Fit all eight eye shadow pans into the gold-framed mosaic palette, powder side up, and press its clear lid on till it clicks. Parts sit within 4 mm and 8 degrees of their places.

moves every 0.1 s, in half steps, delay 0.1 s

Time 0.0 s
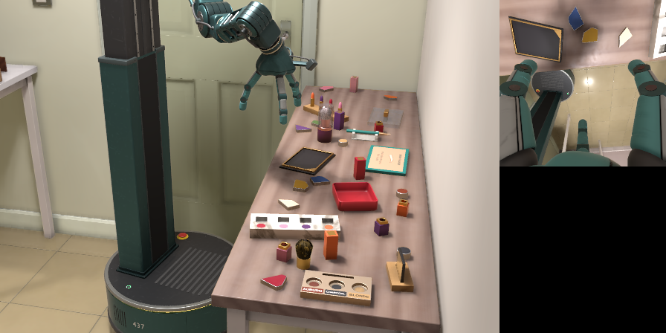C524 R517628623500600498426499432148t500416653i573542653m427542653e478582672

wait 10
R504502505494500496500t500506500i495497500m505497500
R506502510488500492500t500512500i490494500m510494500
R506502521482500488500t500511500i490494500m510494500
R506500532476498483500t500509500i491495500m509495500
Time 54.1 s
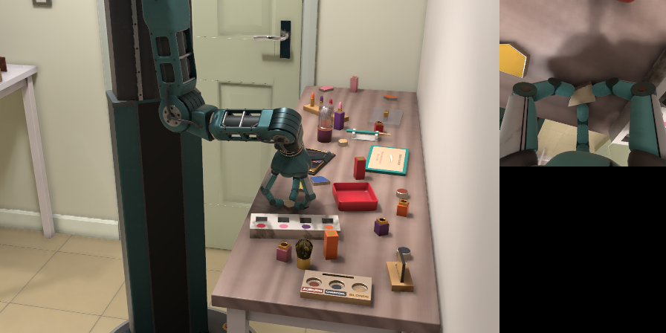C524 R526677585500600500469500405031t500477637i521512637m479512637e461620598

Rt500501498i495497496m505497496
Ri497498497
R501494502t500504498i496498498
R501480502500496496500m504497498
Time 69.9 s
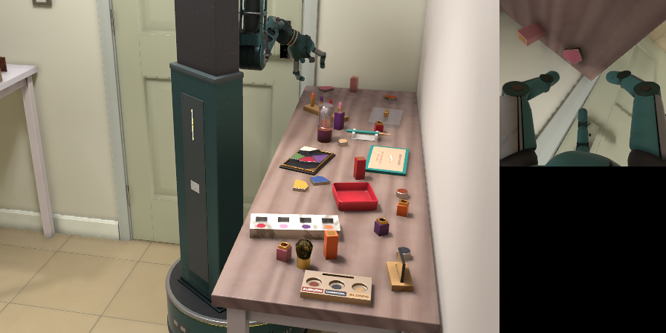C524 R556653815533580550406524524084t500450653i543525653m457525652e502620727

hold
R499500498
hold
hold
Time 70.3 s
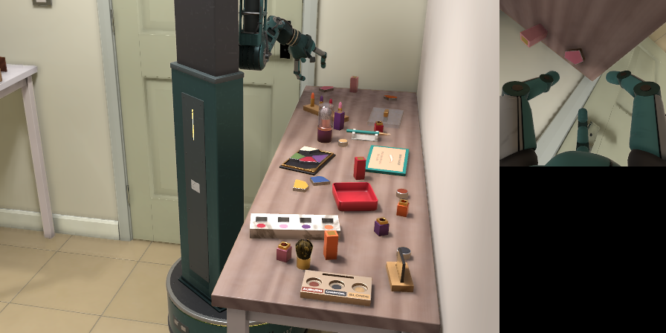C524 R556653814534580550406524525084t500450653i543525653m457525652e502620727

hold
hold
hold
R516500498505500496500 B500500500
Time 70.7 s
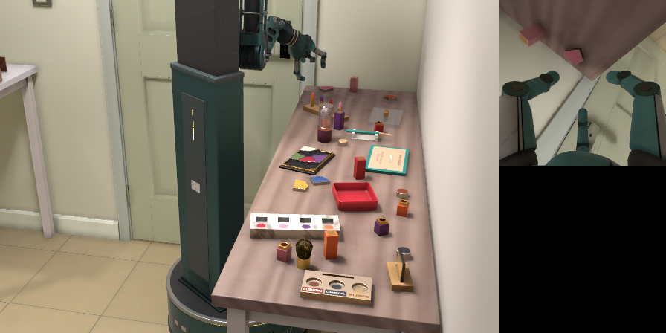C524 R556653815534580550406524524084t500450653i543525653m457525652e502620727

R536502499510500492500
R559504496513500489500
R579504493511502485500
R596506486503504486500
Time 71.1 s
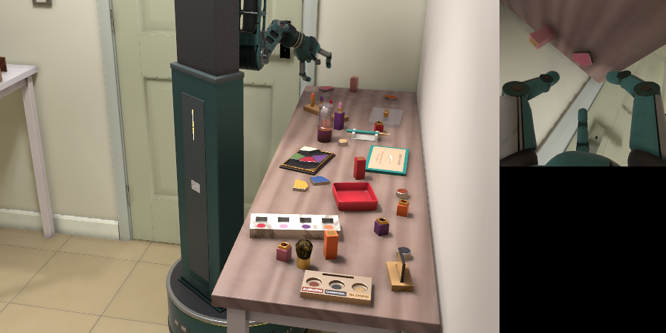C524 R564653815537575555407528526084t500450653i543525653m457525652e501620727

R607506484496504489500
R612508480487504494500
R613510475477504501500
R611512471469504508500
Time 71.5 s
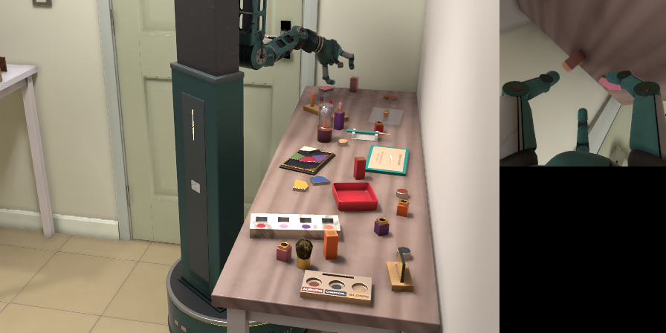C524 R586655811544573552410535527084t500450653i543525653m457525652e502621735

R608514468467504515500
R595514467465504520500
R580516469465502525500
R569516473468500528500
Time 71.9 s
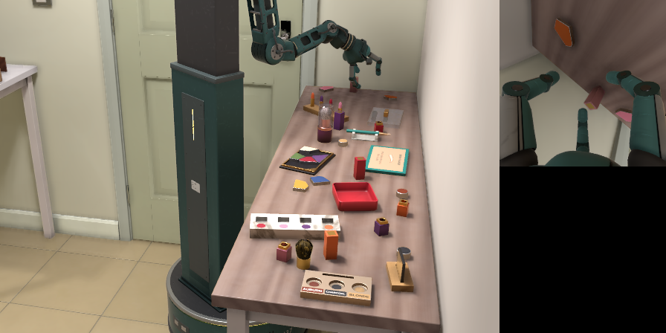C524 R608659804536587532407531521084t500450653i543525653m457525652e518619749

R561516476471500531500
R551518478473500530500
R542518481476500527500
R531518486481500523500
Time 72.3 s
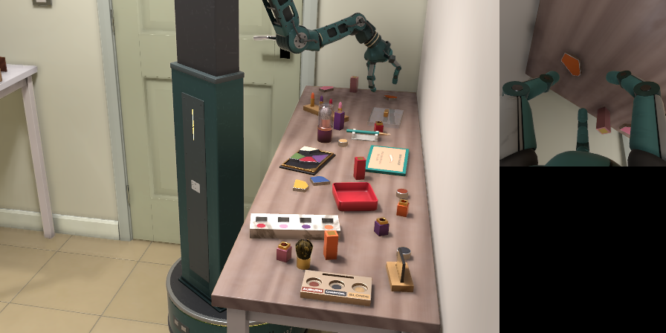C524 R621663797515598512402514516084t500450653i543525653m457525652e538612760

R520516490486500518500
R510516494492500512500
R505514496496500506500
hold
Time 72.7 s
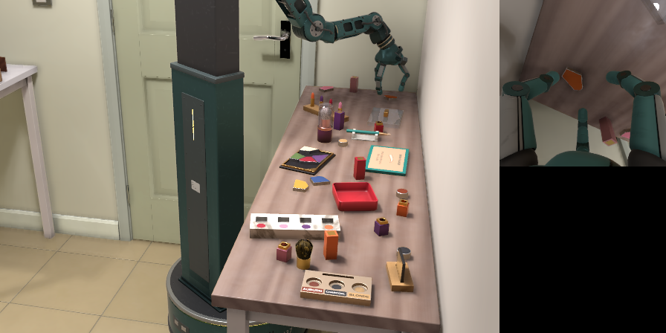C524 R626667795501600501401501515084t500450653i543525653m457525652e550604765

hold
hold
R501516502
R501530502
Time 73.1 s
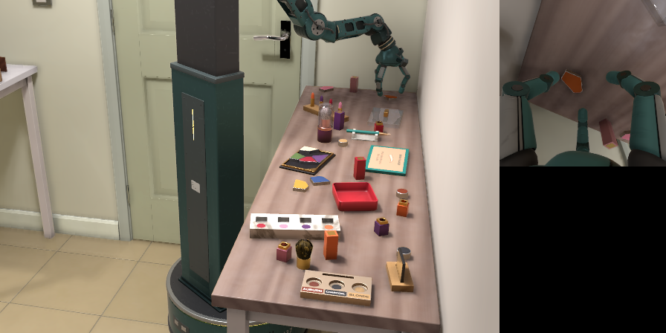C524 R626668794500600500401500515084t500450653i543525653m457525652e551604765

R501528502
R503518501
R500510500
R499506498
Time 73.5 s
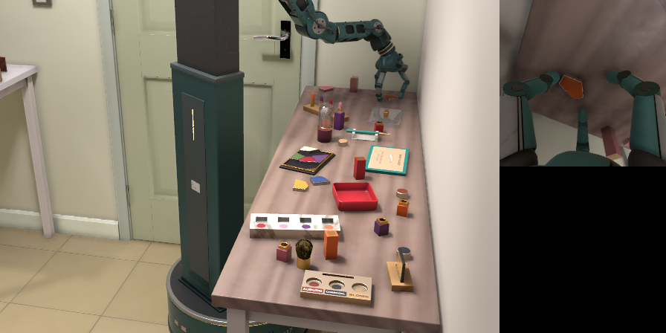C524 R626673795500600500401500515084t500450653i543525653m457525652e552603766

hold
hold
hold
R496500501
R491500504
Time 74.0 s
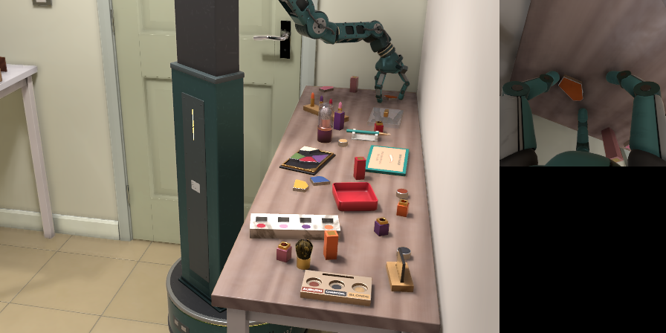C524 R626674795500600500401500515084t500450653i543525653m457525652e552603766

R486500508
R484500508
R485500506
R487500505
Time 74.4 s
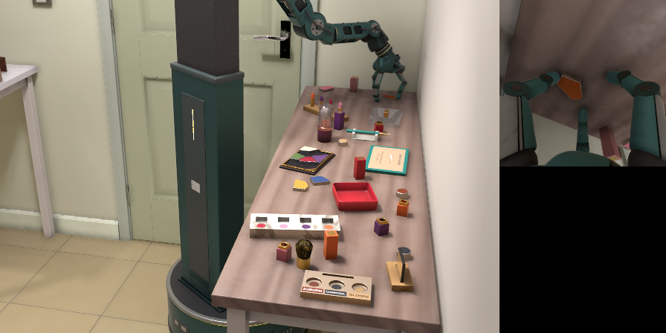C524 R624674796501600500401501515084t500450653i543525653m457525652e550604766

hold
hold
hold
R500486500501506497500t500506500i495497500m505497500
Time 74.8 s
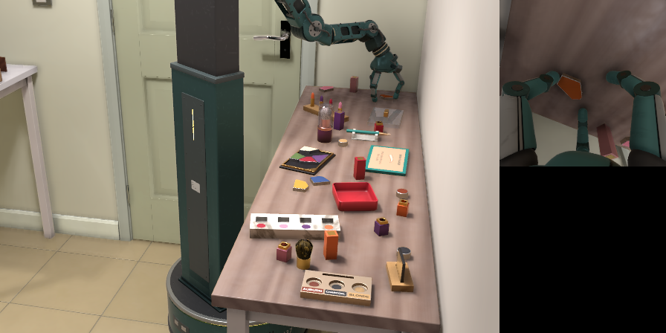C524 R622674797500600500401500515084t500450653i543525653m457525652e549605766

R500470500506516493500t500511493i490494493m510494493
R499466498511534485500t500512490i490494491m510494491
R499468498517554476500t500511486i490494486m510494486
R500466500526570473500t500509492i498499498m502499498
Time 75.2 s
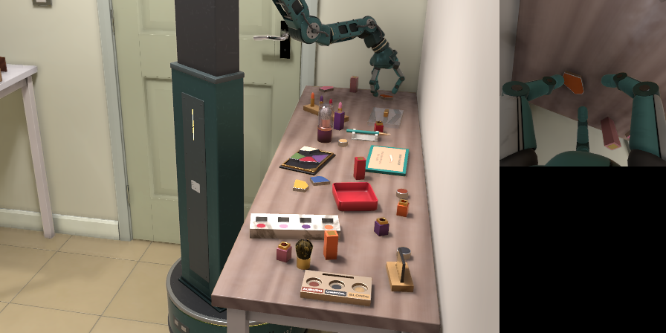C524 R622669797506600504404505528062t500460647i534520647m466520647e546607764

R501462502533578474500t500504501i497498500m503498500
R505462502537580479500t500498502i498499496m503498496
R508462503541580484500t500498499m503498493
R510462505542578488500t500500496
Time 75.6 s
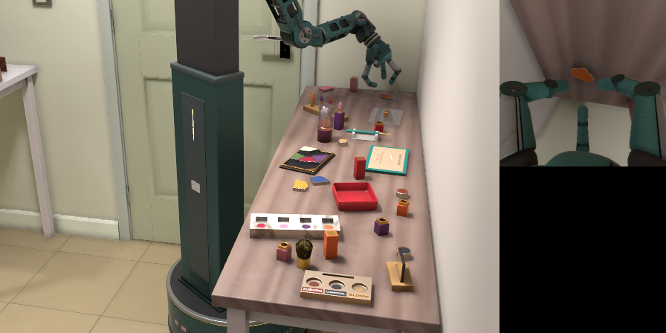C524 R623660797533593517441506581049t500466642i528516640m472516640e540610764

R511462506546574493500t500502495i498499498m501499498
R511464506549572498500t500503497
R513464506550570502500t500502500i500500499
R516464509551568504500t500501501i497498498m504498499
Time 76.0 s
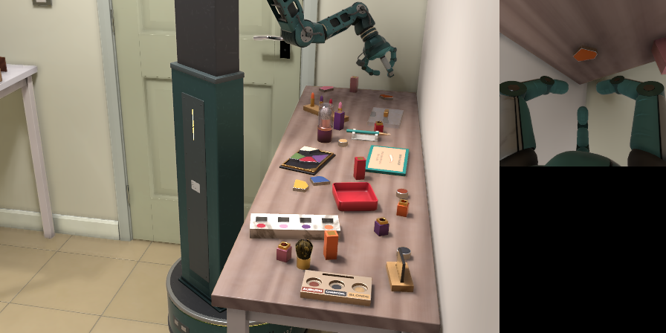C524 R626653798548584524486480597046t500468637i527515637m473515636e542609764

R518464508550568508500t500500499i499500500m500500501
R520464507552566512500t500500499i498499499m501499499
R521464509553564514500t500502498i496498498m503498498
R521466509552562518500t500501500i501500500m499501500
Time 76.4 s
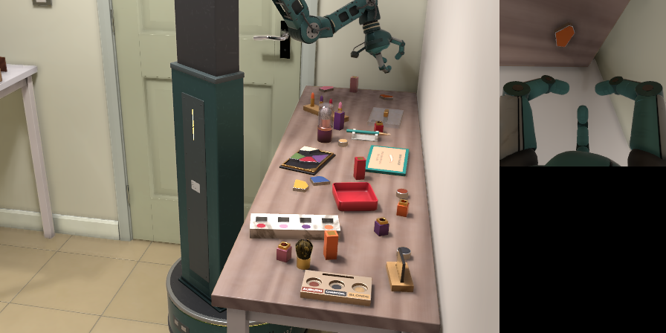C524 R630645800557577528534446577043t500469636i525515636m475515636e547606765

R523466508553562520500i502501501
R523468510551562521500
R521474509550562523500
R507494502551562525500
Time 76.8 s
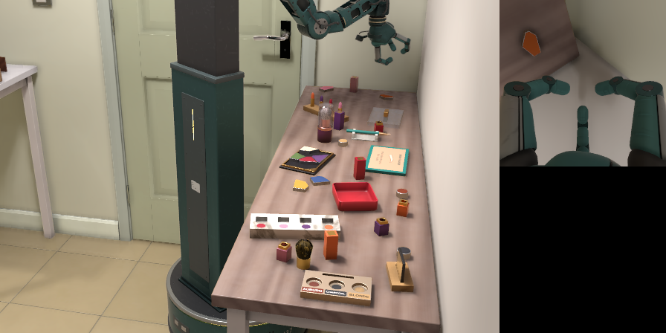C524 R634637802561574529568433528043t500470636i526515636m474515636e554602763

R491516495551562527500
R479532491550562528500
R479534489548562529500
R481534490545564532500
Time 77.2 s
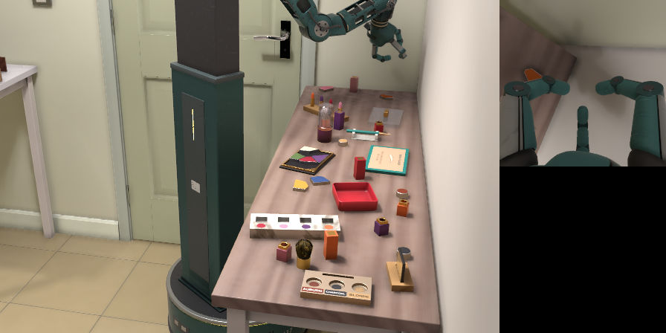C524 R634639802560575528580448469044t500470636i526515636m474515636e553604758

R484536491544564534500
R484538493540566536500
R486538492537566535500
R487538494534568536500
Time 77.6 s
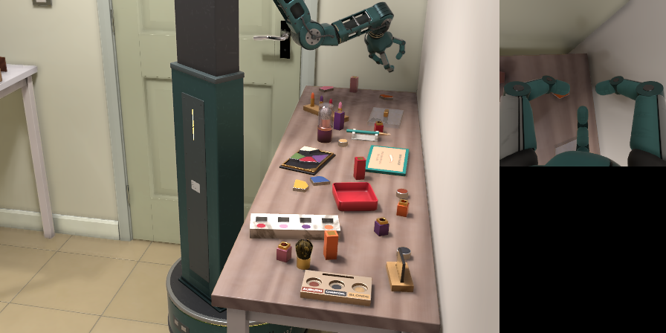C524 R630647800553581526561484422044t500470636i526515636m474515636e547609753

R487538494531570540500
R490536497525574542500
R492540497521576541500
R495540498514576542500
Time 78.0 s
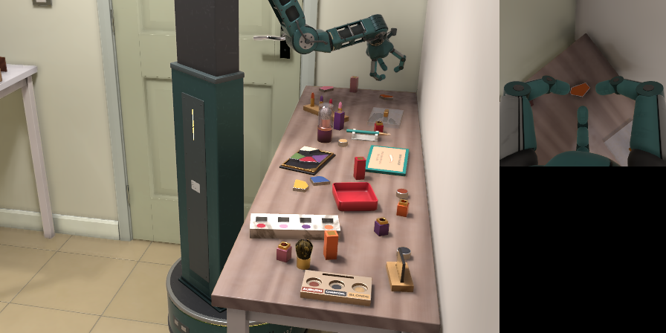C524 R627656798540589519512516402044t500470636i526515636m474515636e543612751

R495540498510578541500
R498534501503576540500
R500534500498572537500
R501528502495560532500
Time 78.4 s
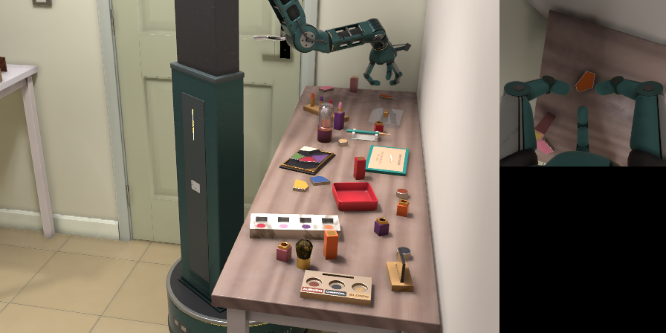C524 R626664798519598509452517414044t500470636i526515636m474515636e544611754

R499522503495548526500
R499518503494532517500
R500514500495518509500
R500508500497508503500
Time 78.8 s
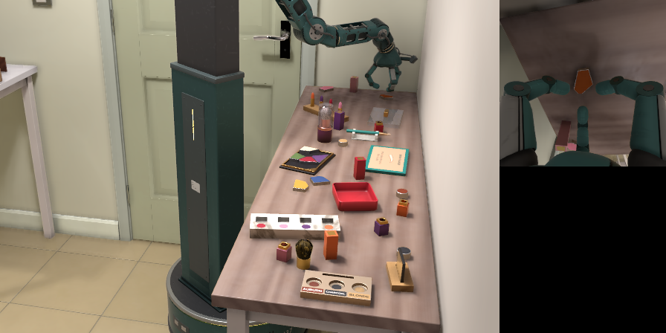C524 R625670798501600501422502437044t500470636i526515636m474515636e550606760

hold
hold
hold
R500514500
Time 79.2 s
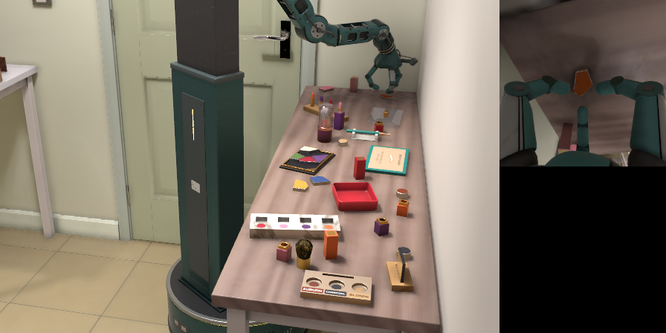C524 R625671798500600500420500440044t500470636i526515636m474515636e551605760

R498528501
R498528501
R500518500
R500510500
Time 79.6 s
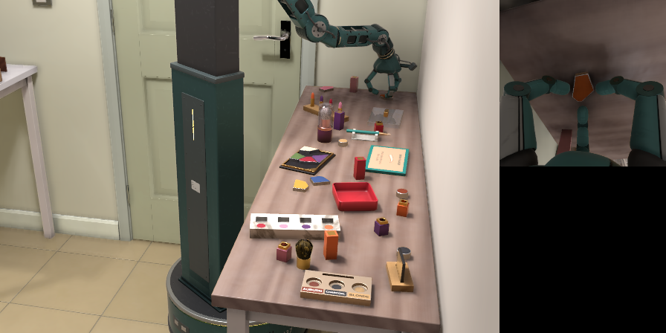C524 R625676798500600500420500440044t500470636i526515636m474515636e552605761

R500506500
hold
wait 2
R499500498t500506500i496498500m504498500
hold
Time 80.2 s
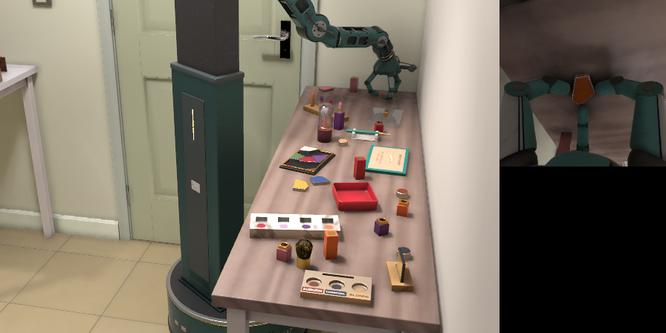C524 R625677798500600500420500440044t500470636i526515636m474515636e552604761

Ri496498500m504498500
Rt500503500i496498500m504498500
Rt500502500i496498500m504498500
Rt500502500i496498500m504498500
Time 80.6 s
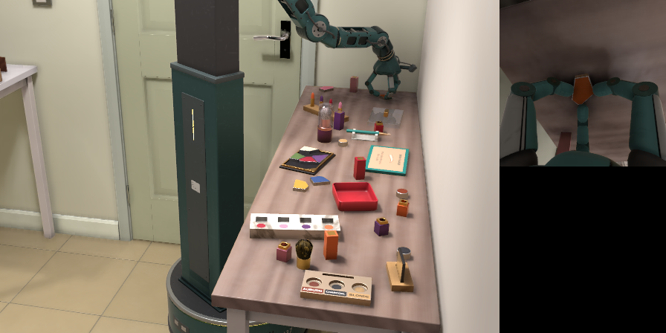C524 R625677798500600500420500440033t500476636i522513636m478513636e552604761

Rt500499499i498499499m501499499
Rt500501498i496497497m504498497
R499494498501498497500t500502498
R500478496500496496500t500504498i495497497m505497497
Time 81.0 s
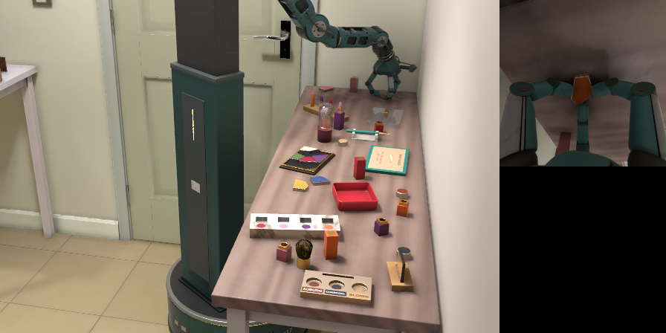C524 R625677798500600500420500440032t500475636i521512636m480512636e552604761

R500464485502484488500m504498498
R503456469504466477500
R504454449503448469500
R508454428496436463500m503498499
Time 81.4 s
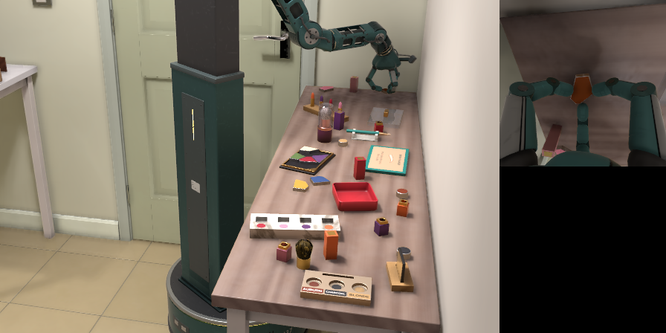C524 R626669793512599503433510426032t500475636i521512636m480512636e546609756

R510460410488428458500
R510464399481424456500
R508468394471426458500
R504472391463432461500
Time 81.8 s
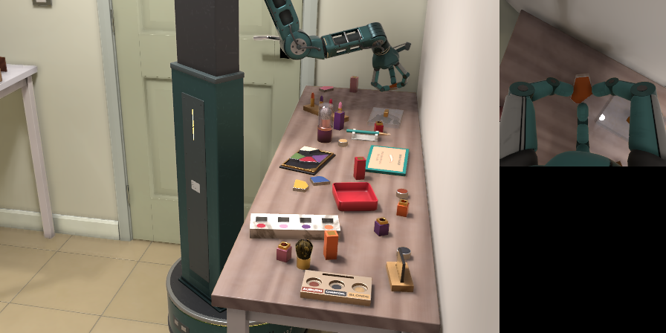C524 R628660773540591507485514402032t500475636i521512636m480512636e538615745

R499478389456438466500
R493482389450442470500
R489484389446446476500
R482486389441452482500i496496497m503497498
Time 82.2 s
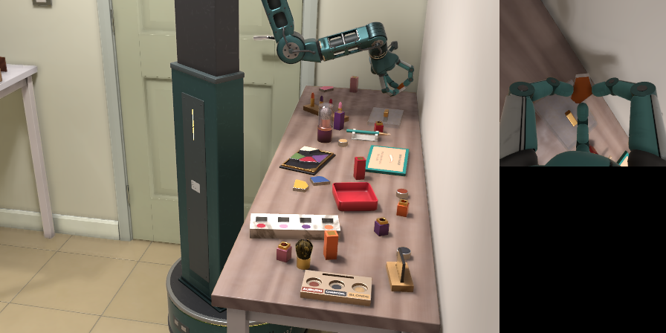C524 R628655750560580502530480407032t500475636i521512636m480512636e534616738

R475488387440458489500i496496497m503497498
R471488389440462494500i496496497m503497498
R466490391440464500500i496496497m503497498
R458492394440468506500i496496497m503497498
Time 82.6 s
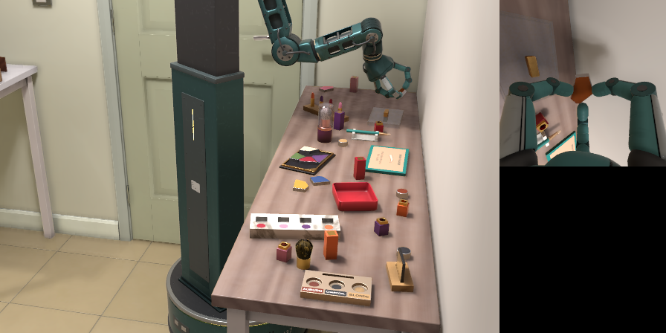C524 R622651726568573490552443437032t500475636i521512636m480512636e530617735

R452492394443470509500i496495497m503497498
R449494398446472515500i496495497m503497498
R442496400449476518500i496495497m503497498
R437498404453478523500i496495497m503497498
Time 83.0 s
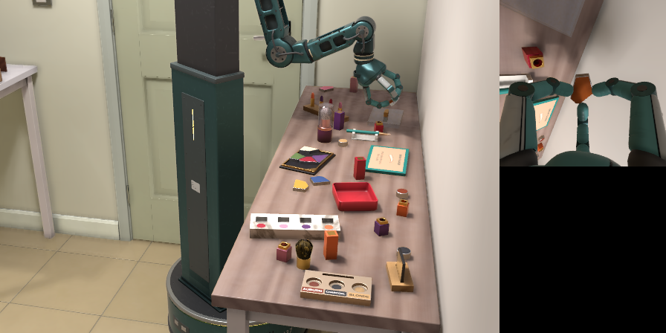C524 R611650704566572477568430477032t500475636i521512636m480512636e527618733

R432498409457480528500i496495497m502497498
R427500413462480530500i496495497m502497498
R422502417468482534500i496495497m502497499
R417504421473484536500i496495497m502497499
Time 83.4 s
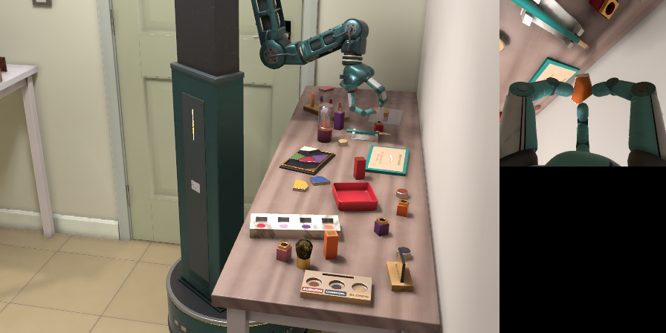C524 R595650685556576467582443508032t500475636i521512636m480512636e522619733

R413506427481484540500i496495497m502497499
R409510433488484541500i496495497m502497498
R405514438496484540500i496495497m502497498
R403520444503486542500i496495497m502497498
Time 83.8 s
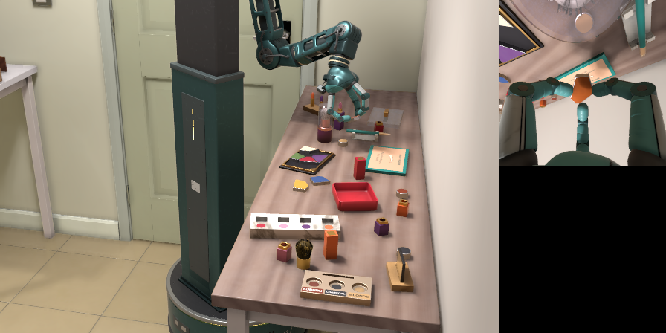C524 R576652670538586465592469524032t500475636i521512636m480512636e520619731

R401526451512488541500i496495497m502497499
R402532459519488538500i496495497m502497499
R411540466523490532500i496495497m502497499
R426546475525492527500i496495497m502497498
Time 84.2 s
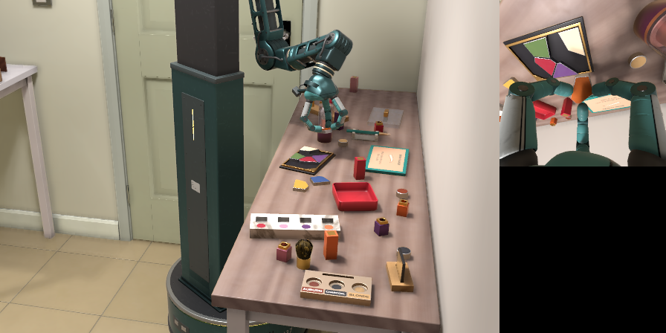C524 R554659661516596479595491531032t500475636i521512636m480512636e519619727

R442546484524494523500i496495497m502497498
R464542490521496515500i496495497m502497498
R481538495515498511500i496495497m502497499
R492528497509500507500i496495497m502497499
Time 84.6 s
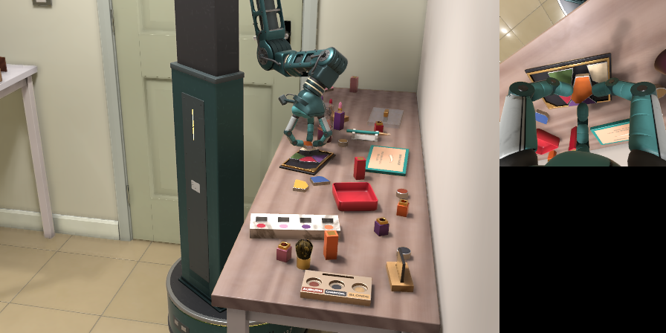C524 R543669658503600497594498534032t500475636i521512636m480512636e520617721

R496518500i496495497m502497499
R498506501501500502500i496495497m502497498
Ri496495497m502497498
Ri496495497m502497498
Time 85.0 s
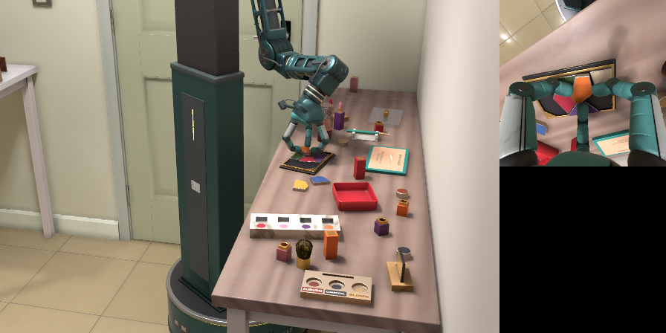C524 R541672658500600500594500534032t500475636i521512636m480512636e521617719

R502500499i496495497m502496498
Ri496495497m501496498
Ri496495497m501496498
R503500501500496500500i496495497m501496498
R504504500500486500500i496495497m501496499
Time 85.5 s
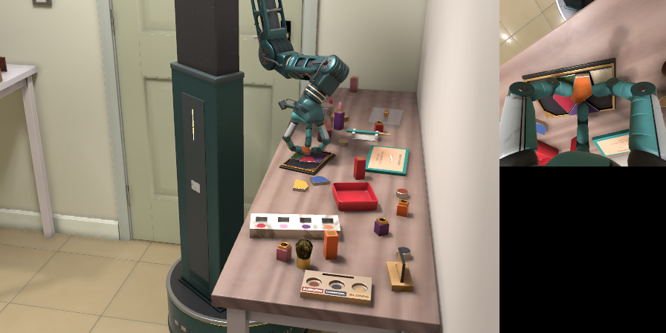C524 R542672658500600500594500534032t500475636i521512636m480512636e521617719

R503504501500484500500i496495497m501496499
R501504502i496495497m501496499
R501504502i496495497m501496499
R500506500i496495497m501496499
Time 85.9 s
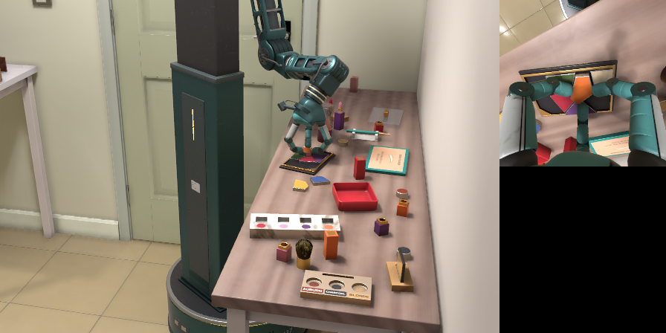C524 R542673658500600500591500542032t500475636i521512636m480512636e521617720

R500506500i496495497m501496499
R500506500i496495497m501496499
Ri496495497m501496498
Ri496495497m501496498
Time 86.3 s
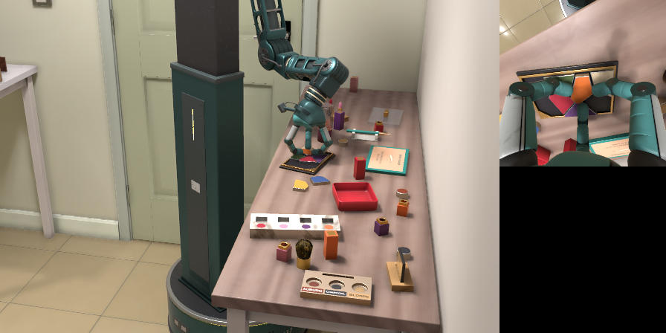C524 R542674658500600500591500542032t500475636i521512636m480512636e521617720

Ri496495497m501496498
Ri496495497m501496499
Ri496495497m501496499
Rt500502499i498498498m501498499
Rt500499500i499500500m500500499
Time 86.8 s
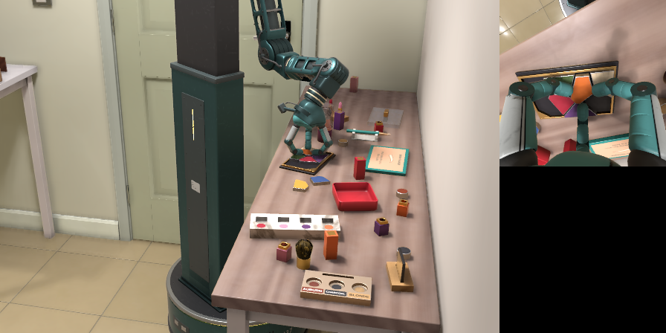C524 R542674658500600500591500542032t500475636i521512636m480512636e521617720

Ri501501500m499501500
Rt500498500i502501500m498501500
Rt500497500i503502500m497502500
Rt500498500
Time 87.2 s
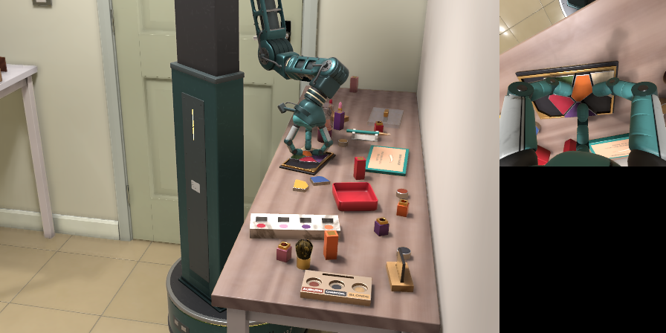C524 R542674658500600500591500542035t500474637i522513636m479512636e521617720

Rm498501501
hold
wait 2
R499486498499498498500t500495500i504502500m495503500
R501470491495494498500t500495501i504503501
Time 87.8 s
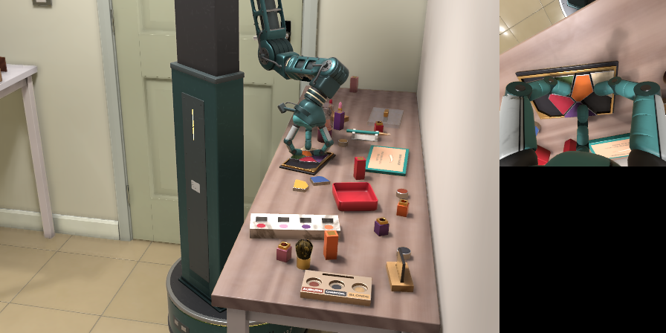C524 R542674658500600500591500542039t500472637i524514636m476514637e521617720

R502456478488482496500
R504450460481468495500
R506452433479458495500
R508462411480452499500
